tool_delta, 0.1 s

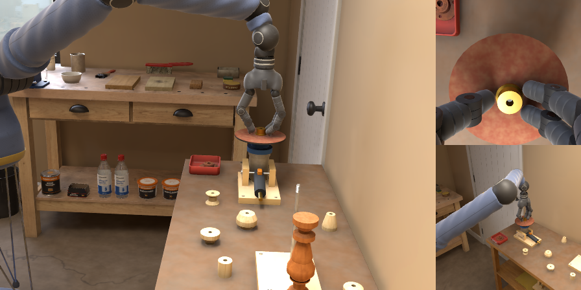R 143 451 1508, 1 100 0, 100 -1 -2, 30, tips 0 -27 176, 15 26 178, -15 25 178. Base. Camera 1504, 1 32 95, 100 -4 0

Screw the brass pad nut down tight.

R500500500500500449501t500500500i500501500m500501500
